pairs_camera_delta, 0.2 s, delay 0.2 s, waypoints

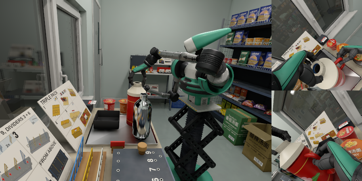R -5 50 1111, 8 41 -91, -99 -3 -10, 0, tips 15 39 125, 21 53 125, 4 54 126, -13 55 122, -28 60 110. L 12 -48 991, -5 96 28, 98 10 -14, 50, tips 14 -15 124, 22 -80 125, 4 -81 125, -13 -74 121, -27 -76 109. Base. Camera 519, 6 -96 -28

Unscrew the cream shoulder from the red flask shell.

R: position x=+0 y=+0 z=+0 rotation rx=+0.0 ry=+0.1 rz=-0.1 thumb thumb_x=+0 thumb_y=+0 thumb_z=+0 index index_x=+0 index_y=+0 index_z=+0 middle middle_x=+0 middle_y=+1 middle_z=+0 ring ring_x=+0 ring_y=+1 ring_z=+0 little little_x=+0 little_y=-1 little_z=+0 | L: position x=-5 y=+2 z=+0 rotation rx=+2.7 ry=-50.0 rz=-14.8 grip=-14 thumb thumb_x=+6 thumb_y=-45 thumb_z=-16 index index_x=-2 index_y=+27 index_z=-6 middle middle_x=+0 middle_y=+16 middle_z=-4 ring ring_x=+1 ring_y=+3 ring_z=-1 little little_x=+0 little_y=+0 little_z=+0 | base forward=+0 left=+0 turn_left=+0.0
